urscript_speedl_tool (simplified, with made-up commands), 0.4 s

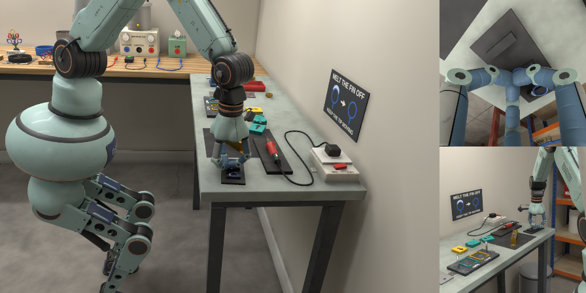R 47 447 760, 2 100 0, 36 -1 -93, 0, tips 0 -7 133, 7 3 133, -7 4 134. Base. Camera 462, 3 46 89, 100 -6 0

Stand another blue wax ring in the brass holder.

speedl(in_tool([0.000, 0.000, -0.015, 0.00, 0.00, 0.00]), a=5)
rq_move(255)
set_thumb([0.000, 0.000, 0.000])
set_index([0.000, 0.000, 0.000])
set_middle([0.000, 0.000, 0.000])
set_base([0.000, 0.000, 0.000])
